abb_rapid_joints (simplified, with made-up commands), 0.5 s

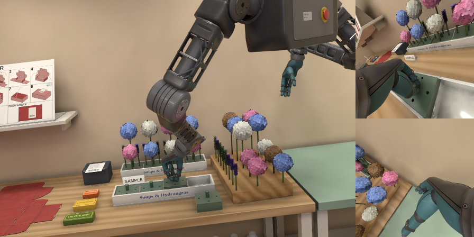R joints -37 20 39 136 49 -96 31, 249 -395 340, -25 49 -83, 77 -43 -48, 96, tips 15 -12 123, 21 106 124, 4 106 125, -13 107 122. L joints 17 39 -71 89 -14 -52 92, 429 201 72, 6 0 -100, -99 -16 -6, 5, tips 15 -35 125, 24 -54 126, 7 -56 125, -10 -43 55. Torso joints 764. Base. Camera -634 1067 617, 74 -64 -21, -67 -74 -11
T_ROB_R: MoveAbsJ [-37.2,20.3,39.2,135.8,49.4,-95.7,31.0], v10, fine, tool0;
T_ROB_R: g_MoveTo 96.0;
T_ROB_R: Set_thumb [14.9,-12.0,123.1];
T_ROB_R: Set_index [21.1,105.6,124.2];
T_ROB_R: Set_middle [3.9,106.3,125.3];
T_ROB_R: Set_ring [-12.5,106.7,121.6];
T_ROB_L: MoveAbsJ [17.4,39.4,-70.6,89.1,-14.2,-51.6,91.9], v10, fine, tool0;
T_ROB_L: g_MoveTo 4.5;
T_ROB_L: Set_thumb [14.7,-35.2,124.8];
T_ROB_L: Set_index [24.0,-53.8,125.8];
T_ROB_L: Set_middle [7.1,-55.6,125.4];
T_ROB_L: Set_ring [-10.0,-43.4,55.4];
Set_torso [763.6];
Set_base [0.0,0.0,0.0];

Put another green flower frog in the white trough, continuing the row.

T_ROB_L: MoveAbsJ [16.7,37.5,-70.6,85.6,-16.0,-49.9,93.0], v30, fine, tool0;
T_ROB_L: g_MoveTo 0.0;
T_ROB_L: Set_thumb [15.0,-43.7,122.3];
T_ROB_L: Set_index [22.5,-49.3,123.7];
T_ROB_L: Set_middle [6.6,-50.7,122.9];
T_ROB_L: Set_ring [-9.9,-43.5,55.3];
Set_base [-0.1,-0.1,0.0];
